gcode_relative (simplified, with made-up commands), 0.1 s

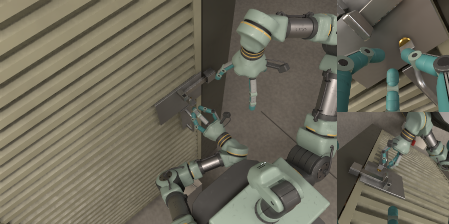R 322 -208 1378, 0 0 -100, 0 100 0, 142, tips 0 -82 147, 71 41 147, -71 41 147. L 475 -146 1049, 100 -3 -2, -3 -99 -14, 26, tips 0 21 147, 18 -10 146, -18 -11 147. Camera 29 224 2176, 41 -22 -89, -62 -78 -10

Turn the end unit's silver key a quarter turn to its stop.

T1 G91 G1 X0.0 Y-0.4 Z0.0
T2 G91 G1 X2.2 Y-2.8 Z-3.4 A3.9 B-0.3 C0.3 S26.4
